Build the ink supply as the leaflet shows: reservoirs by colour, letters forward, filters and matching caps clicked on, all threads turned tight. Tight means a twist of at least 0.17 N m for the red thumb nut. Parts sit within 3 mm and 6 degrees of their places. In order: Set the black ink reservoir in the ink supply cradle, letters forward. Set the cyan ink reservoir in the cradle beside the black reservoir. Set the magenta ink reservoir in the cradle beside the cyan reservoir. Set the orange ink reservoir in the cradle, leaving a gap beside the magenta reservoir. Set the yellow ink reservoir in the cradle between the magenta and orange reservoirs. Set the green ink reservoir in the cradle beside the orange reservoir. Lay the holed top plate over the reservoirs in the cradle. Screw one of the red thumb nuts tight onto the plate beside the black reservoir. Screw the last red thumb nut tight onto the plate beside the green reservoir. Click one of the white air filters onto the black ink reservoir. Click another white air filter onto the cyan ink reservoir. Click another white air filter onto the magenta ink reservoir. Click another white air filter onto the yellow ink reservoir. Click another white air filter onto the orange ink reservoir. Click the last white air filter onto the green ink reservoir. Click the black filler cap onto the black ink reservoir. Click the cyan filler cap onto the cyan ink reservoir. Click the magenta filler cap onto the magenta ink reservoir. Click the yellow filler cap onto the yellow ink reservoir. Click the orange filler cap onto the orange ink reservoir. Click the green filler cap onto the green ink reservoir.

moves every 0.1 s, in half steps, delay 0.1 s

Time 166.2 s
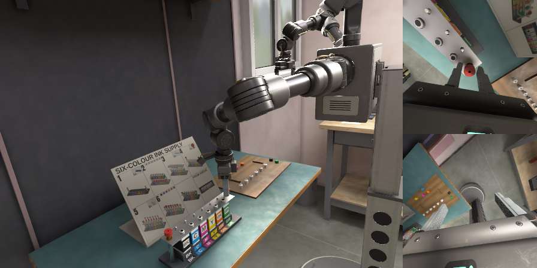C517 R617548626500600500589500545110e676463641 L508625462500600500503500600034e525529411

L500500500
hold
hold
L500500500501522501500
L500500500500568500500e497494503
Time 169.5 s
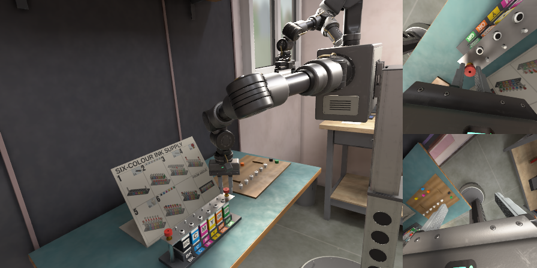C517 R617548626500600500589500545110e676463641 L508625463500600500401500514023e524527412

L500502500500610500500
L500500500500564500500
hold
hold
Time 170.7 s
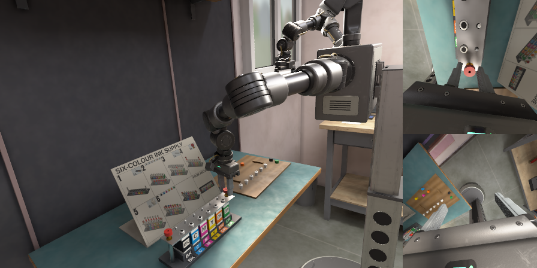C517 R617548626500600500589500545110e676463641 L508625463500600500436500577034e524526412

L500500500500372500500e497500503
L501500501500370500500
L501500501500368500500
L500500500500368500500
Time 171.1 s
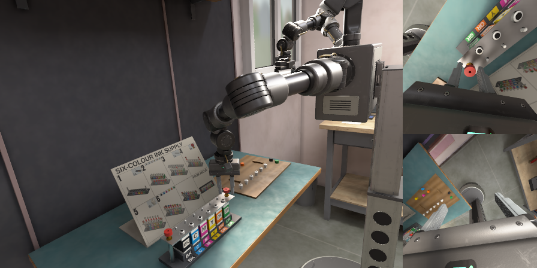C517 R617548626500600500589500545110e676463641 L508625463500600500401500516034e524527412

L500500500500368500500
L500500500500368500500e500498497
L501500499500368500500
L500498500500368500500
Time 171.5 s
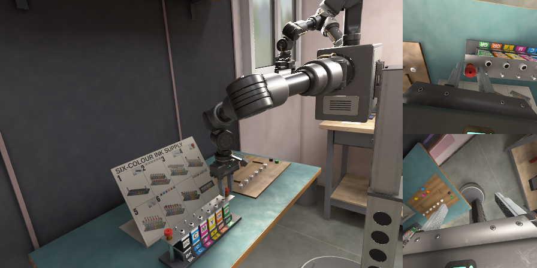C517 R617548626500600500589500545110e676463641 L508625463500600500425500434034e525528412

L500500500500368500500
L500500500500368500500e499500501
L500500500500370500500
L500500500500368500500
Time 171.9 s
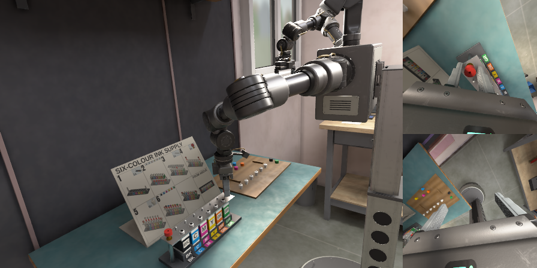C517 R617548626500600500589500545110e676463641 L508625462500600500513500401034e525528412

L500500500500368500500
L500500500500368500500
L500498500500370500500e499494499
L500500500500370500500
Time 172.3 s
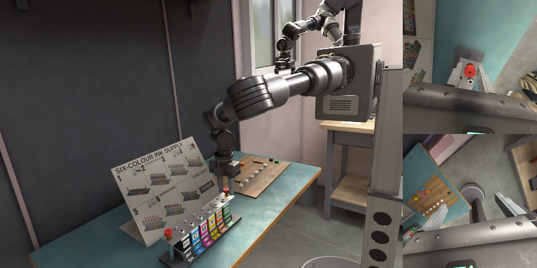C517 R617548626500600500589500545110e676463641 L508625463500600500584500446034e525528411

L500498500500368500500
L503500500500368500500
L501500499500368500500
L500500500500368500500
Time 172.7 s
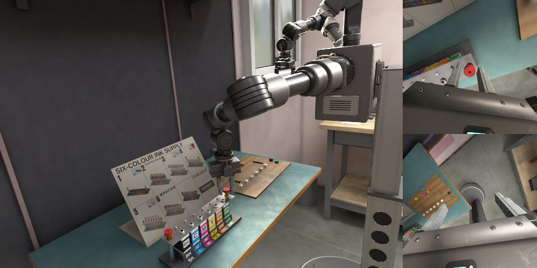C517 R617548626500600500589500545110e676463641 L508625462500600500595500530034e525528411

L500500500500368500500
L500500500500368500500e499500501
L500500500500368500500
L500498500501390501480
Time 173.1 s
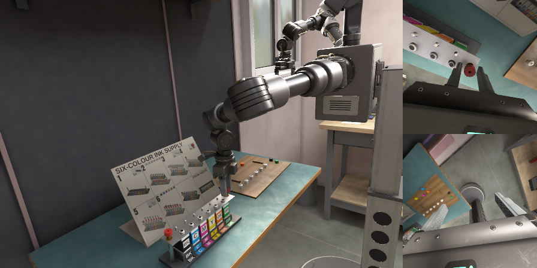C517 R617548626500600500589500545110e676463641 L508625462500600500537500593034e525529411

L501498501501436501500
hold
hold
hold
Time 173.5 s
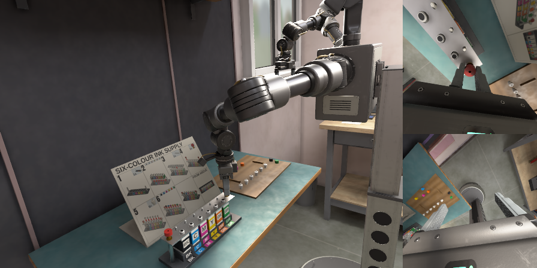C517 R617548626500600500589500545110e676463641 L508625462499600500499500600023e525529411

hold
L500500500501522499500
L500502500500568500500
L500502500500608500500e497494503
L500502500500628500500
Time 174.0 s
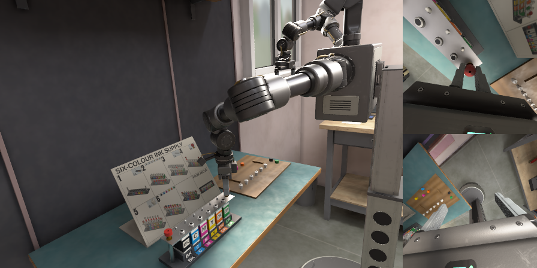C517 R617548626500600500589500545110e676463641 L508625462499600500516500599023e525529411

L500502500500632500500
L501502501500632500500
L501502501500632500500
L501502501500632500500
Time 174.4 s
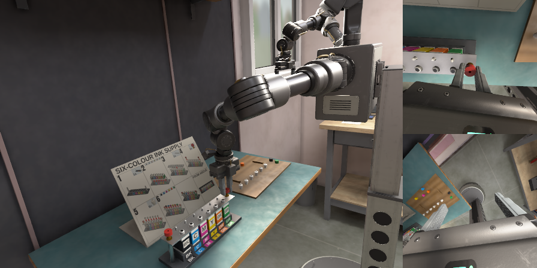C517 R617548626500600500589500545110e676463641 L508625462500600500585500552023e525528411

L501502501499620501500e496496504
L501502501499590501500
L501502501499566501500
L501502501500556500500
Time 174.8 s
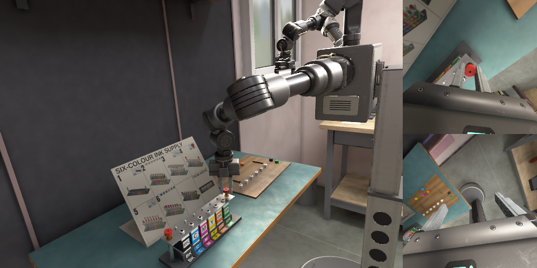C517 R617548626500600500589500545110e676463641 L508625462500600500598500478023e525528411

L501502501500554500500
L501502501500552500500
L501502501500552500500
L501502501500552500500
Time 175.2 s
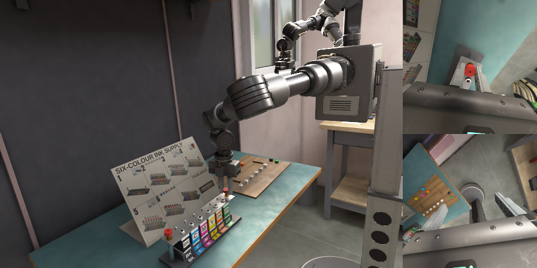C517 R617548626500600500589500545110e676463641 L508625462500600500583500445023e525528411

L501502501500552500500
L501502501500552500500
L501502501500552500500
L501502501500552500500e497496503
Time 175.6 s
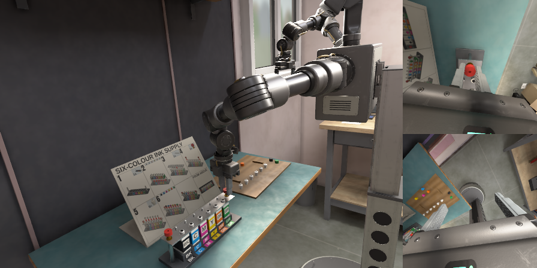C517 R617548626500600500589500545110e676463641 L508625462500600500560500420023e525528411

L501502501500548500500
L500500500500484500500
hold
hold
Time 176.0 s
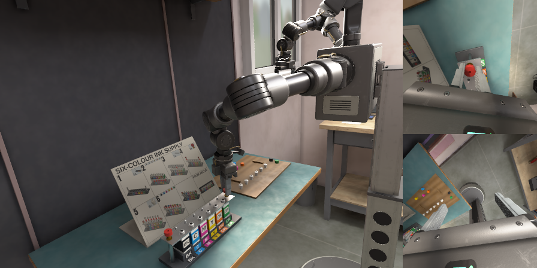C517 R617548626500600500589500545110e676463641 L508625462500600500541500409023e525528412

hold
hold
L500500500500512500500
L500500500500524500500
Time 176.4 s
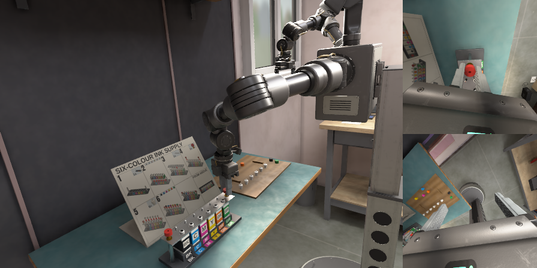C517 R617548626500600500589500545110e676463641 L508625462500600500551500414023e525528411

L500500500500532500500
L500500500500532500500
L500500500500530500500
L500500500500526500500
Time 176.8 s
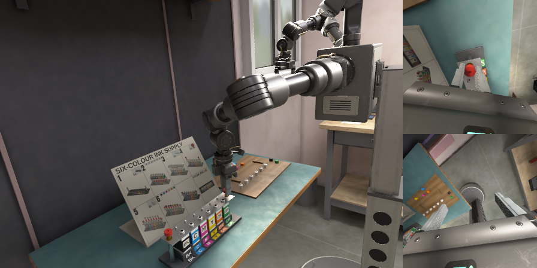C517 R617548626500600500589500545110e676463641 L508625462500600500534500406023e525528411

hold
L500500500500508500500
hold
hold
L501500501500502500511
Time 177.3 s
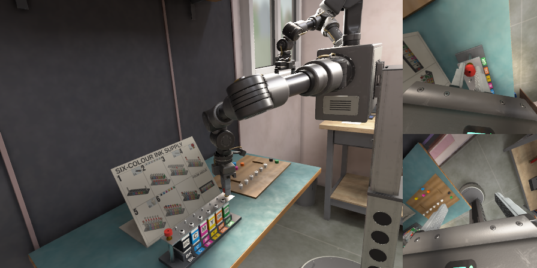C517 R617548626500600500589500545110e676463641 L508625462500600500526500404023e525528411

hold
hold
hold
L500498500
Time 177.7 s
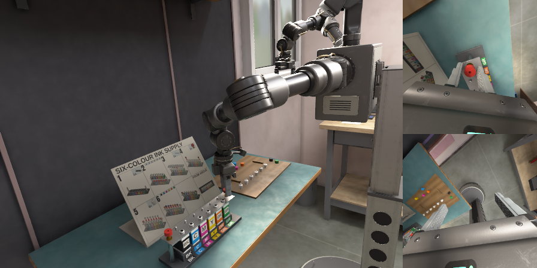C517 R617548626500600500589500545110e676463641 L508625463500600500526500403034e525528412

hold
L500496500
L500482500
L500466503500498500500
L506460514500494500500
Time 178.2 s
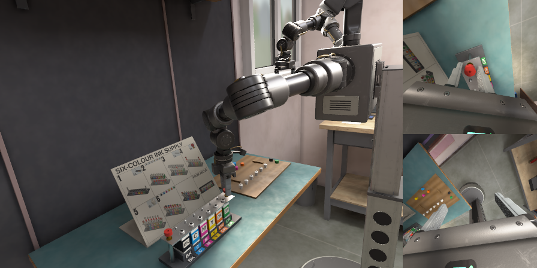C517 R617548626500600500589500545110e676463641 L508624462500600500525500403034e525528411

L512462528500486500500
L521470553500476500500
L528476578500466500500
L540486606500450500500e445490591
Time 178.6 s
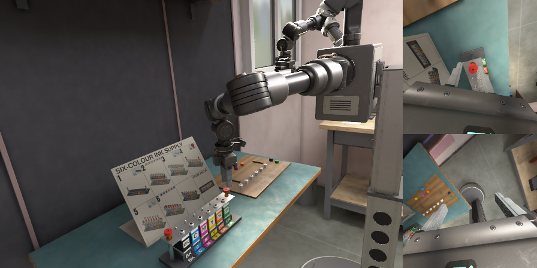C517 R617548626500600500589500545110e676463641 L510617467500600500534500406034e524526413

Re500498500 L547492625500438500500e438482621
L552504634500428500500e439490640
L551520633500424500500e448504649
L547550622501424499500
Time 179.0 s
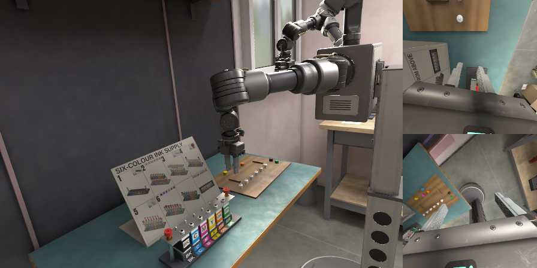C517 R617548626500600500589500545110e676463641 L518615490499600500566501425034e513523434

L540576604501428499500
L529592571501438499500
L517596541500450500500
L506580517500466500500
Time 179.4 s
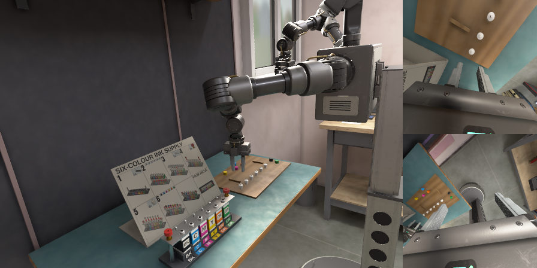C517 R617548627500600500589500545110e677463640 L527628510500600500593500463034e508532459

L503558506501480501500
L500528500
L500510500
L500500500500500500500
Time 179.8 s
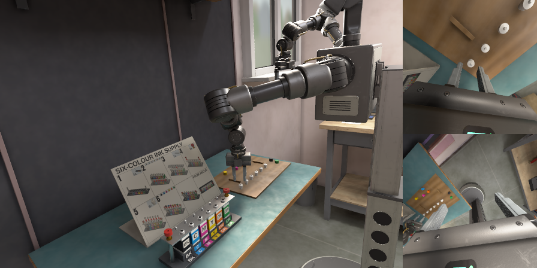C517 R617548626500600500589500545110e676463640 L527640513500600500598500479034e509541463

hold
hold
L501518499
L504536498
L506544497
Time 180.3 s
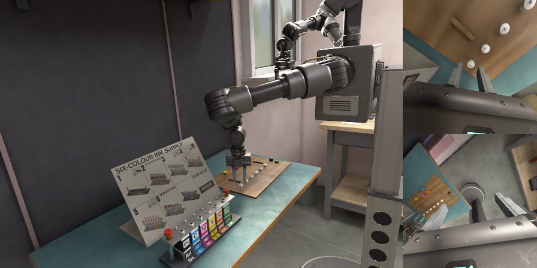C517 R617548626500600500589500545110e677463640 L527641513500600500598500479034e509542463

L503538500501500499495e504518507
L500524500e503510503
hold
hold
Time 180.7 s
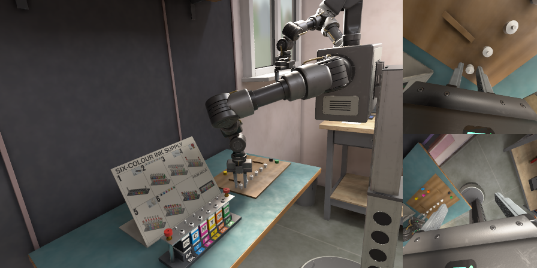C517 R617548626500600500589500545110e676463640 L528648512500600500598500479030e510546464

L500498500500500500479
hold
L500500500
hold
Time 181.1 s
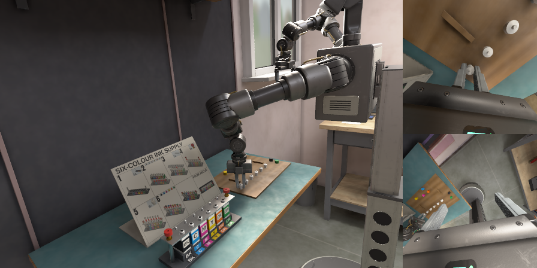C517 R617548626500600500589500545110e676463641 L528648512501600500598500479017e510546464

L500496500
L500476500
L499452499500498500500
L496418493500492500500
L490394485500484500500
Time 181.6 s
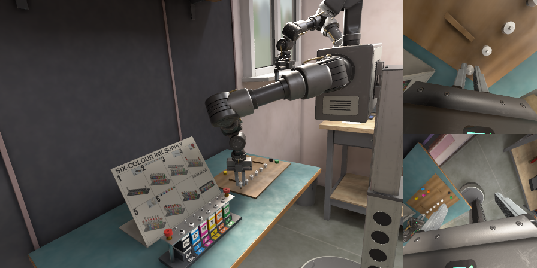C517 R617548626500600500589500545110e676463641 L528644512500600500598500479017e509544463

L476382464500478500500e494416445
L462388442499474499500
L445410418497470500500e511424403
L433434401499466499500e525442389
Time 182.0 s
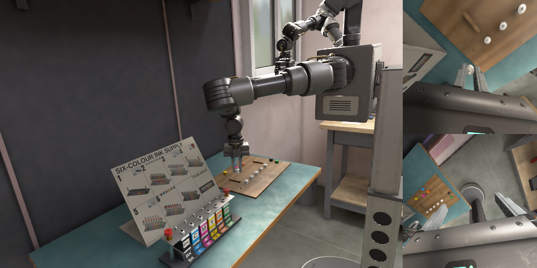C517 R617548627500600500589500545110e676463640 L524623506500600501600500492017e508529453

L425460390500464500500e535464384
L423478386500464500500e541484387
L422492385499464501500
L420498383499462501500
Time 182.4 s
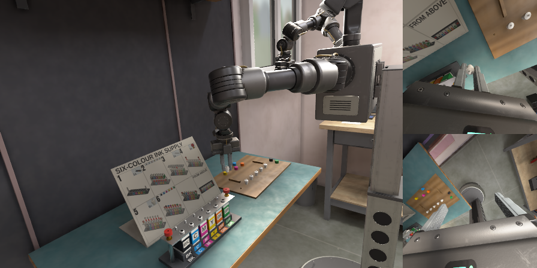C517 R617548626500600500589500545110e676463641 L510614487501600500599499515017e514521431

L420500383499462501500
L422500385500462500500
L420500386500464500500
L420500383499464501500
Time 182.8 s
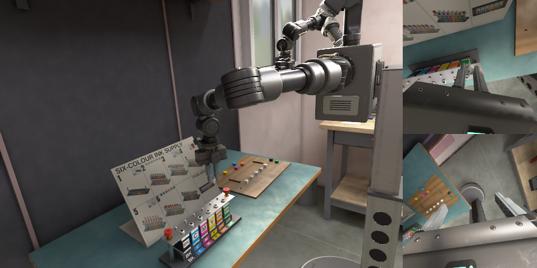C517 R617548626500600500589500545110e676463641 L495613465501600500592499539017e522523415

L422500385499466501500
L420502386499466501500
L420504386499468501500e496498504
L422508390499472501500e484498520
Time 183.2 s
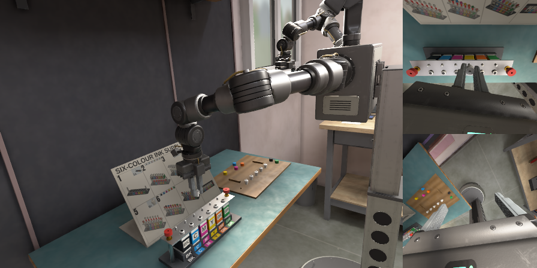C517 R617548626500600500589500545110e676463641 L479614442501600501580499559017e526524410

L431512402499478501500
L441518420497482500500
L460522446497488500500
L476526470499492501500
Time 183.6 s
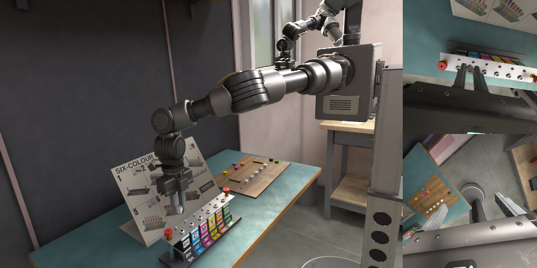C517 R617548626500600500589500545110e676463641 L466616423501600501569499572017e522525415

L488518489
L497508497499500501500
L499500501
hold
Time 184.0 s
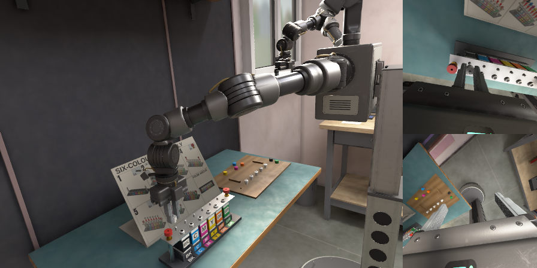C517 R617548626500600500589500545110e676463641 L462619419500600500567499574017e520527419

hold
L503506500
L506512497
L506518497
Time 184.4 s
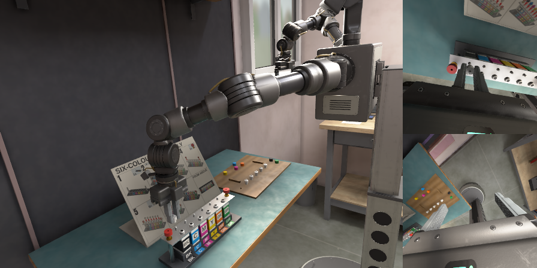C517 R617548626500600500589500545110e676463641 L463620419500600500567500574017e520527419

L503520497
L500524500
L500522500
L501516501
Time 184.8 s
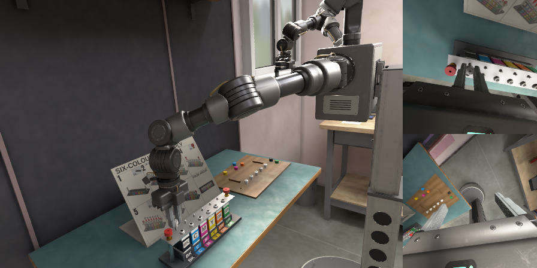C517 R617548626500600500589500545110e676463641 L463623418500600500567500574017e520529420

hold
hold
hold
hold
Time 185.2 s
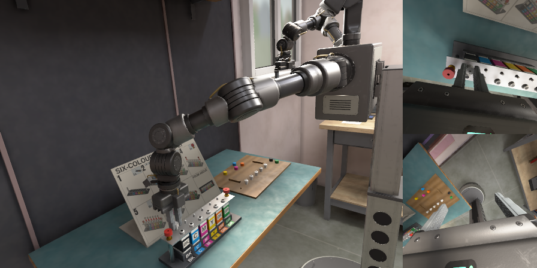C517 R617548626500600500589500545110e676463641 L463626418500600500567500574017e520530420

L499508499
L500516500
L500524500
L499530499
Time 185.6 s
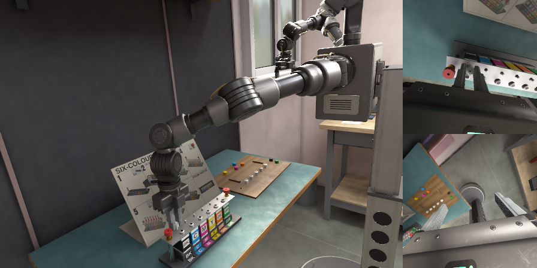C517 R617548626500600500589500545110e676463641 L463626418500600500567500574017e519531420

hold
L500528497
L500518497
L500510497
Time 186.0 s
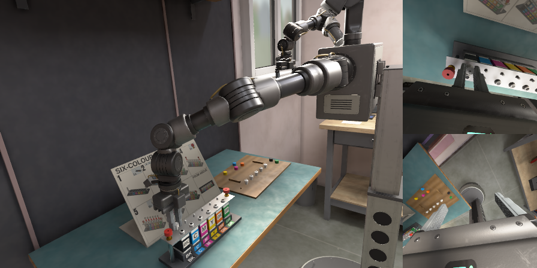C517 R618548627500600500589500545110e676463641 L463626419499600500567501574017e519531421

L500504497
L500498500
L500496500
hold
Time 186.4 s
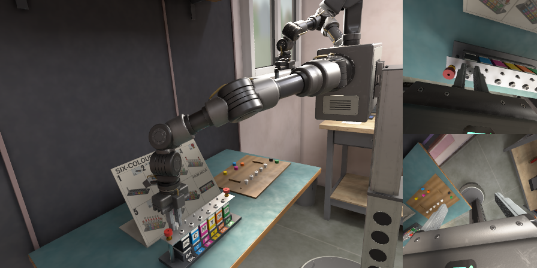C517 R617548626500600500589500545110e676463641 L463626418500600500567500574017e520531420

hold
L500498500500500500511
L500500500
L500498500
L503496500
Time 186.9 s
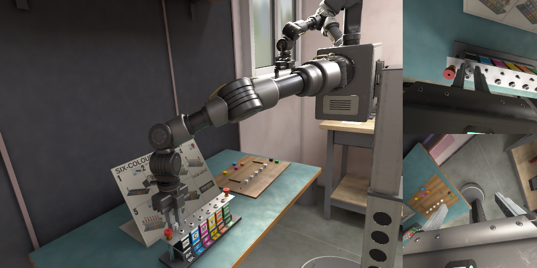C517 R617548626500600500589500545110e676463641 L463626418500600500567500574027e519531420

L503480500
L501466501
L505458510
L513462521
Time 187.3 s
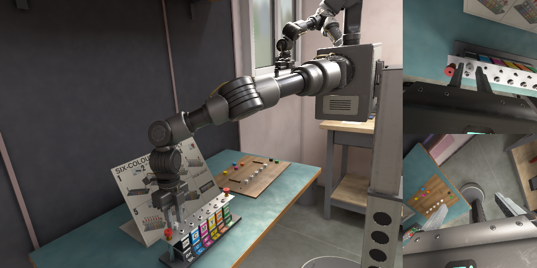C517 R617548626500600500589500545110e676463641 L463624418500600500567500574028e520529419

L528468540500502500500
L541476558500504500503
L556482580500504500500
L566488596500506500503
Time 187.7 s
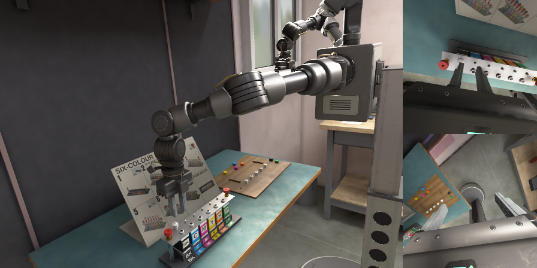C517 R617548626500600500589500545110e676463641 L467617423500600500568500574028e524525413

L574492608500506500500
L577496614501508499500
Re501500499 L580498617501508499500e489492514
L578500615501508499500
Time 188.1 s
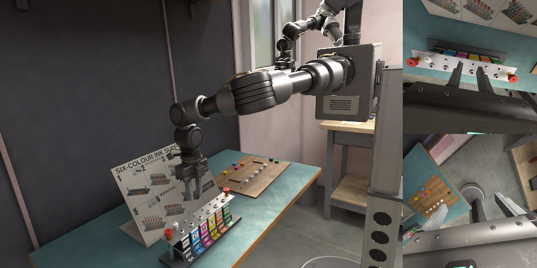C517 R617548626500600500589500545110e676463641 L481614444499600500571501571032e526525409

L578500615501508499500
L581502615500508497500
L580502614500508497500
Re501500499 L580500617501508499500e458496576
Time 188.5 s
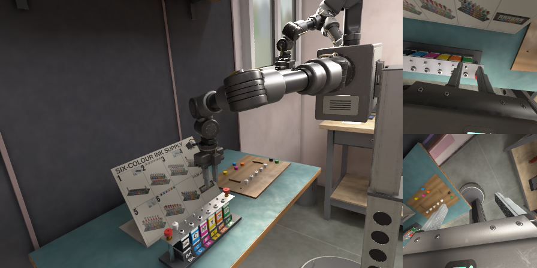C517 R617548626500600500589500545110e676463640 L496614466499600500575501567032e522524416

L578500618501508499500e454494586
L580500617501510499500e456484605
L578504612501510499500e460486616
L577508614500508500500e461490626
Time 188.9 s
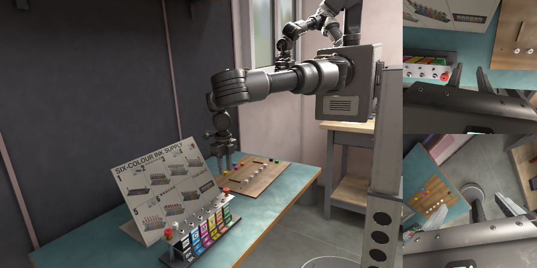C517 R617548626500600500589500545110e676463640 L512614488500600500578500562032e513523432

L577520611500508500500e470506637
L574534608501508499500
L566558596501506499500
L558576582501506499500
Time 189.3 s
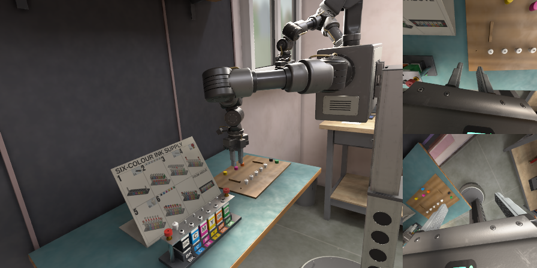C517 R617548626500600500589500545110e676463640 L525617507499600500581501558032e508523458

L540588557
L525586535500504500500
L510570515
L504550504500502500500
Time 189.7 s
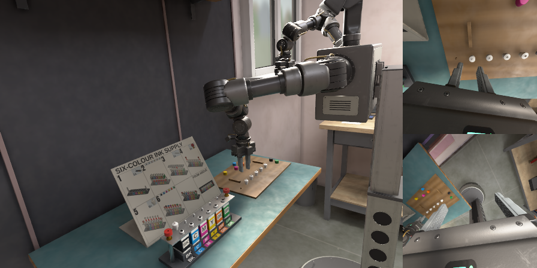C517 R617548627500600500589500545110e676463640 L535631521500600500583500556032e508536476

L500526500
hold
hold
hold
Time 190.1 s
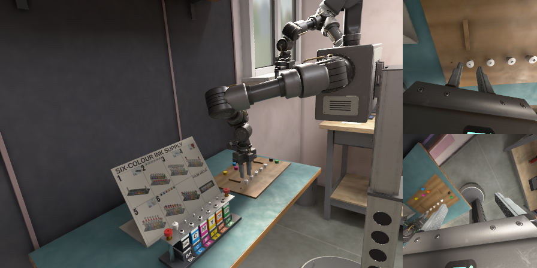C517 R617548626500600500589500545110e677463640 L536640522500600500584500555032e509541477

L500518500
L503536500
L503546500
L500538500501500501497
